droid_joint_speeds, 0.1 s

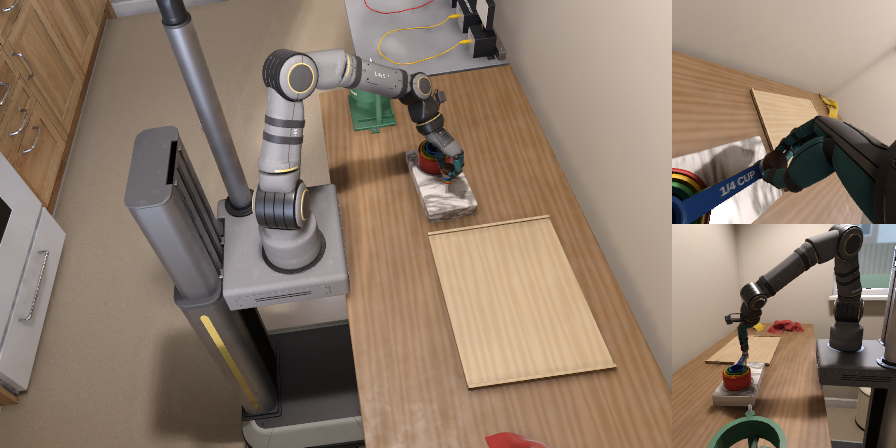R joints -74 27 -47 108 -22 52 102, 450 140 130, 1 1 -100, 55 -84 0, 21, tips 14 20 105, 17 54 105, 4 53 105. Torso joints 577. Base. Camera 187 -777 1131, -2 62 -78, 99 -10 -10

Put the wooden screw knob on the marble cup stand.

[0.53, 0.70, 0.03, -1.05, 0.97, 1.36, 0.98, 0.92, 0.000, 0.000, 0.000, 0.000, 0.000, 0.000, 0.000, 0.000, 0.000, 0.000, 0.000, 0.000, 0.00]
